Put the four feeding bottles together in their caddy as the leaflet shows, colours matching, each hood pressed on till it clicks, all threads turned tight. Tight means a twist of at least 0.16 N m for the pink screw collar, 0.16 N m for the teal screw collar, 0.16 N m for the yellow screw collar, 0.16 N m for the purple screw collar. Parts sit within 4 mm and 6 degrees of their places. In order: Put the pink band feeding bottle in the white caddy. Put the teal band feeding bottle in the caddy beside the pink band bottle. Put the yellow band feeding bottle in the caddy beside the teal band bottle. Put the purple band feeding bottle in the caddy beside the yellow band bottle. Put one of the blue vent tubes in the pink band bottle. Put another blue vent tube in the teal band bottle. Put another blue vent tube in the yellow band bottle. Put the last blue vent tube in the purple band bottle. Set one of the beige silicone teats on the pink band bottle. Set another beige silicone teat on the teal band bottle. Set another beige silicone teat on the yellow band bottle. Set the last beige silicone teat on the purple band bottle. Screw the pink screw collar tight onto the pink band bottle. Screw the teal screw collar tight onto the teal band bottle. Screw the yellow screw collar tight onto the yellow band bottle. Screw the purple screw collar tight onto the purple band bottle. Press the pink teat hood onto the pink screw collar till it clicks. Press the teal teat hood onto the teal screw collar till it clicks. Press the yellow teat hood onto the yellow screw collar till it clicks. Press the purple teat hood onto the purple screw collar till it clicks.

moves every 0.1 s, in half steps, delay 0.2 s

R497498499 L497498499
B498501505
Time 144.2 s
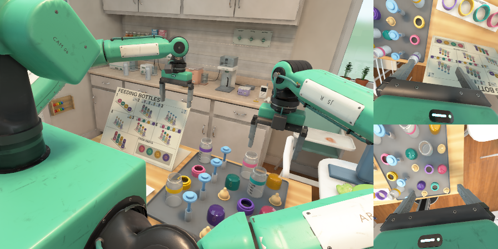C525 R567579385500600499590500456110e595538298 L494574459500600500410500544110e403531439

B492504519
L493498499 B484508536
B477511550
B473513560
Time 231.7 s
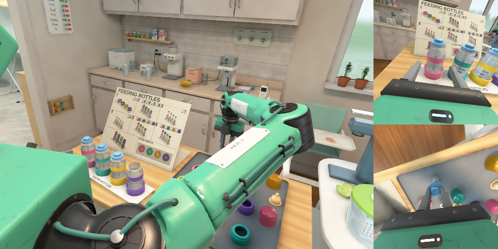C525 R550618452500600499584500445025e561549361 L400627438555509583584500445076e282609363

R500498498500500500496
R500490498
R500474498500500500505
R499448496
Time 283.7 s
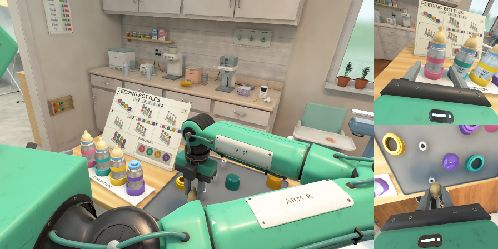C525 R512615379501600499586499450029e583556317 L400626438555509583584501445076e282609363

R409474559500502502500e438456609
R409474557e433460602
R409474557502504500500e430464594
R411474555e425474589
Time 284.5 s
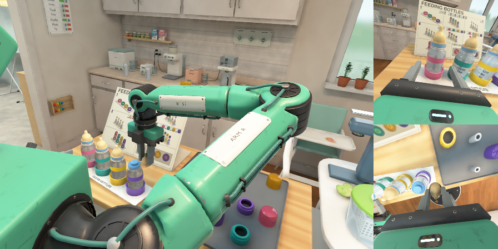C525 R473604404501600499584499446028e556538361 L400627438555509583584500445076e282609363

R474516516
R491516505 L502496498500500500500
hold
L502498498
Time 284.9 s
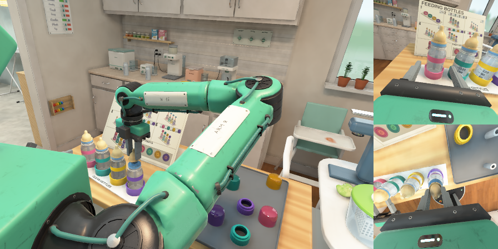C525 R463606411501600500584499445028e546538371 L400627438555509583584500445076e282609363

hold
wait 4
R503500495
hold
hold
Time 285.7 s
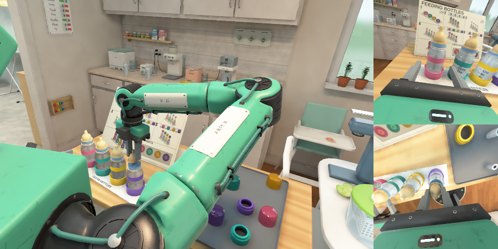C525 R463607411500600500584500445028e546538372 L400627438555509583584500445076e282609363

hold
R502504500
R502512500
R502514498
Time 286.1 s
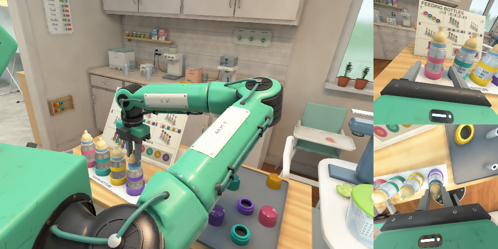C525 R463607411500600500584500445028e546538371 L400627438555509583584500445076e282609363

R502510498
R502506498
R502506498
R502506498
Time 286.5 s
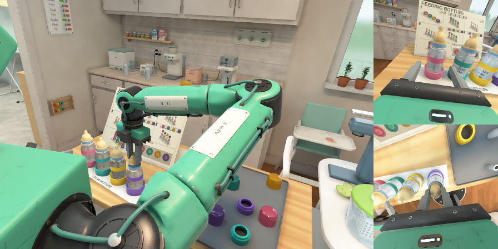C525 R463609411500600500584500445028e546539372 L400627438555509583584500445076e282609363

hold
hold
hold
hold
hold
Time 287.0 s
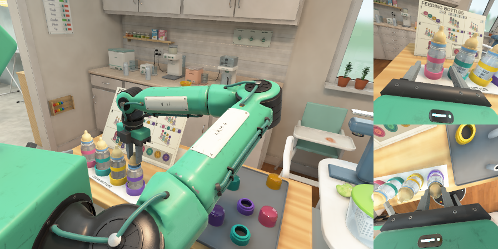C525 R463610411501600500584500445030e546540372 L400627438555509583584500445076e282609363

R501502496
R501506496500500500510
R502506498
R500504498
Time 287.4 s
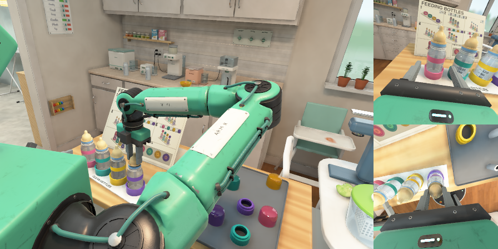C525 R463611411500600500584500445033e546540372 L400627438555509583584500445076e282609363

hold
R502500498500500500497
R502498498
hold
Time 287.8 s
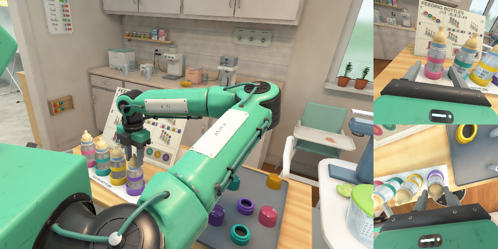C525 R463612411501600500584499445043e546541372 L400627438555509583584500445076e282609363

R502498498500500500497
Re494494501
R500498498500500500497
R500498498
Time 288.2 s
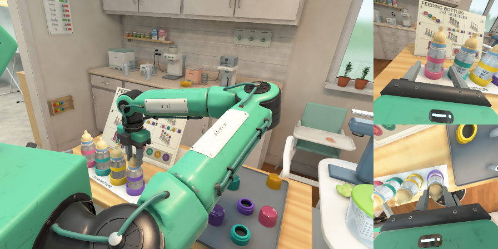C525 R463612411501600500584499445037e546541372 L400627438555509583584500445076e282609363

hold
R502500498500500500536
hold
R502498498
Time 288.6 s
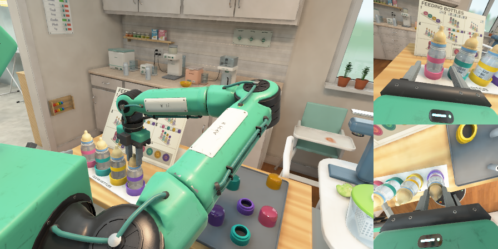C525 R463612411501600500584499445034e545540372 L400627438555509583584500445076e282609363

hold
R502496498 L502498500
R504484499 L510500511
R510470503500498500500 L518502526
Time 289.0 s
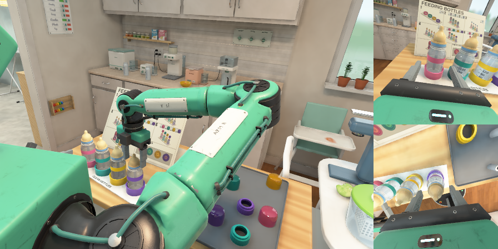C525 R463612411501600499584499445070e545540372 L400627438555509583584500445076e282609363

R530458512500494500500 L528502543
R549458522500490500500 L533502552
R571482533500486500500 L530502542
R584514539500482500500 L520500526
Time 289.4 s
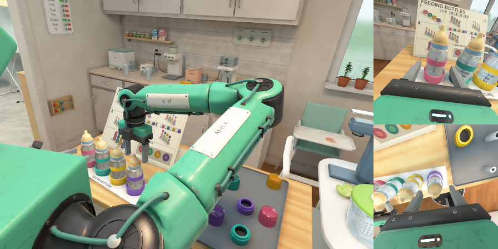C525 R466606412501600499585499447070e547538370 L403627443555509583584500445076e286612367

R588534539502482500500e537532477 L510500511
R584542539502482500500e535532477
R582542539502482500500e530534482
R584544539500482500500e526534484
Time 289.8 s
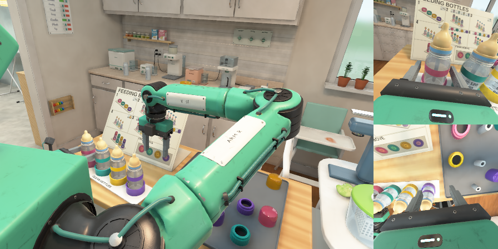C525 R483608420500600499590499457070e556543364 L408628450555509583584500445076e290614372

R584544539500484500500
R582544539502484500500
R582542539502482500500
R578542538500482500500
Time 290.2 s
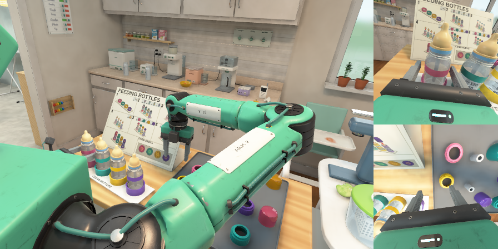C525 R501617429500600499595500470070e562550360 L408628450555509583584500445076e290614372

R567542531502486498500
R552540523502490498500
R530530514 L500498498
R515520506502496500500
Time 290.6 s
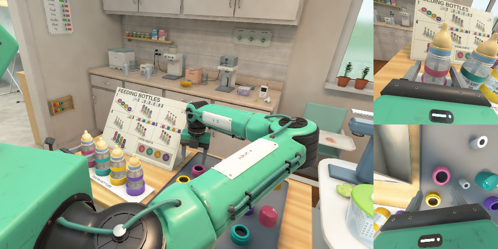C525 R518627437500600499598500482070e565557358 L408628450555509583584500445076e290614372

R506510501
R502502500500500500500
hold
hold
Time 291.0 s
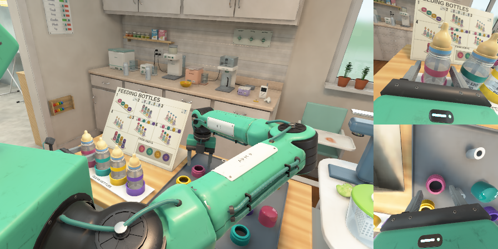C525 R523632439500600500599500485070e565560358 L408628450555509583584500445076e291614372

hold
hold
hold
R498498498
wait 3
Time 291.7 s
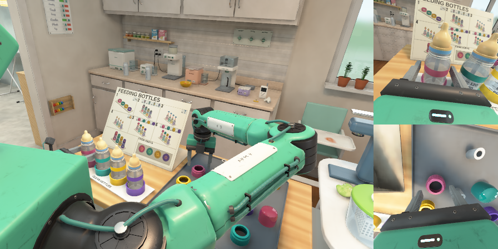C525 R522632439500600500599500485070e565560359 L408628450555509583584500445076e291614372

R500506500
R501518504e491504511 L502498498
R501530504
R500534502
R502530498
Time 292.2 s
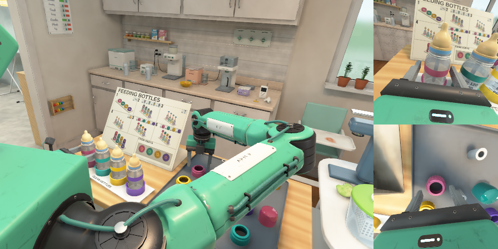C525 R522634440500600500599500485070e564560359 L408628450555509583584500445076e291614372

R500520498
R500508498
hold
hold
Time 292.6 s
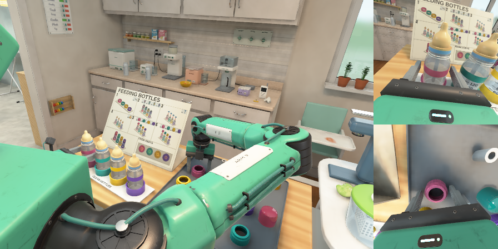C525 R523641441500600500599500485070e564563361 L408628450555509583584500445076e291615372

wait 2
R500498498500500500460 L500498498500500500460
R500498498500500500460 L500498498500500500460
R500498498500500500460 L500498498500500500460
R500498498500500500490
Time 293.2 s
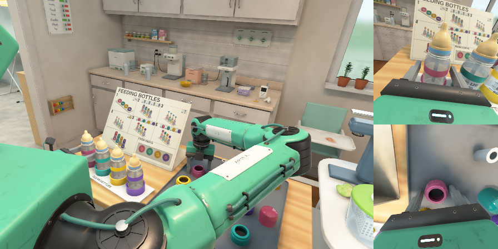C525 R523641441500600500599500485062e564563361 L408628450555509583584500445076e291615372

R500498498500500500490
R500498498500500500490 L500498498500500500460
L500498498500500500490
L500498498500500500490
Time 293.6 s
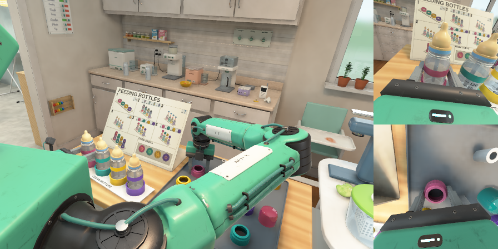C525 R523641441500600499599500485057e564563361 L408628450555510583584500445055e291614372

R500490498 L500498498500500500490
R498476498 L500498498500500500490
R490452497
R478428499500498500500
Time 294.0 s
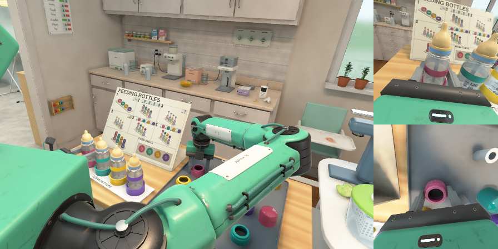C525 R523640441500600499599500485057e564563361 L408628450555510583584500445053e291614372

R464414499500496500500
R452408501500494500500e478454515
R442412502500494500500
R434416503500492498500
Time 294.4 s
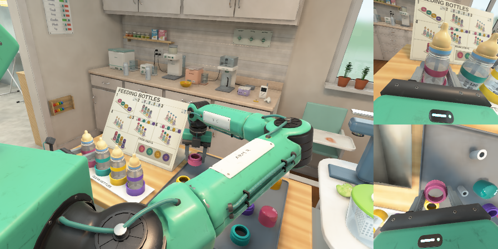C525 R517625441500600500599500487057e563557361 L408628450555510583584500445053e291614372

R424432502500492498500
R409452502500490500500
R402470503500490502500
R398478504500490502500e442486546
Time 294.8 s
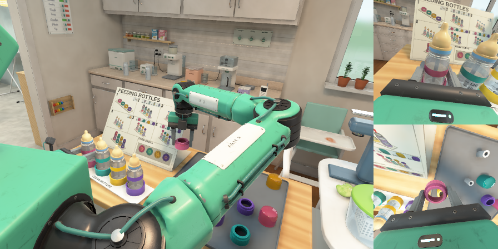C525 R501609442501600500600499493057e556548366 L408628450555510583584500445053e291614372

R397482502500488500500e437484545
R395482502500488500500e432486546
R395484502500488500500e429492544
R396484504500488500500e427492540
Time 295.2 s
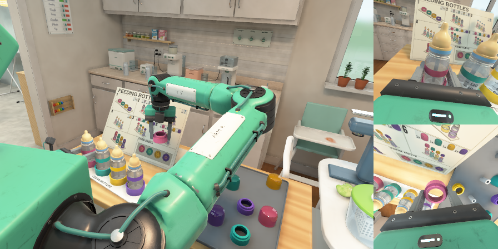C525 R479604443501600500600499501057e544545375 L408628450555510583584500445053e291614372

R398484504500490502500
R398482504500490502500
R397484502502488500500
R397484502502488500500
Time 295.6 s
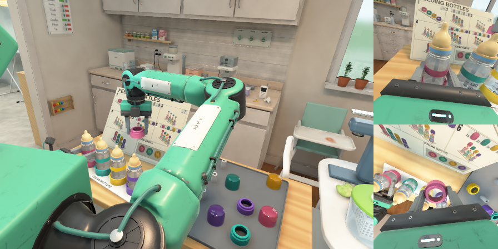C525 R456601445500600499600500509057e529542384 L408628450555510583584500445053e291614372

R398484504500490502500e409496527
R398484504500490502500
R400484504502488500500
R399484502502488500500
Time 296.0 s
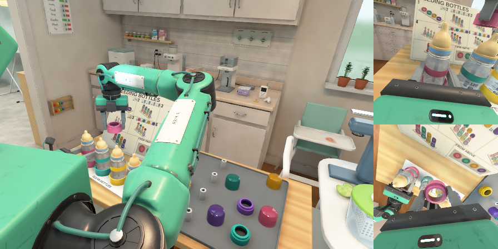C525 R434598446501600499598500518057e510541390 L408628450555510583584500445053e291614372

R407492500500490500500
R423504500500492502500
R448514501502494502500
R472518500
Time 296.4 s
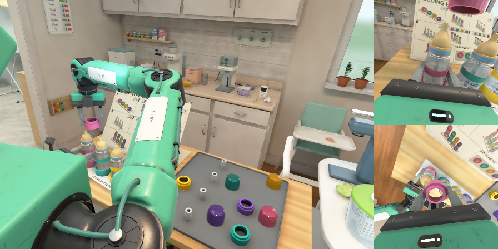C525 R412596447501600499597499526057e490542393 L408628450555509583584500445053e291615372

R490514497500498500500 L501498496
R500506498
hold
hold
